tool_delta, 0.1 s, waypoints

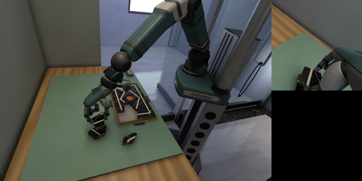R -103 418 396, 13 98 -15, -93 7 -36, 25, tips 15 19 124, 15 74 125, 6 44 63. Base. Camera 515, 6 56 83, 99 -11 0

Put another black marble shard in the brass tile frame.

R490472500502502504486t501510498i501489498m500500501 B500500500
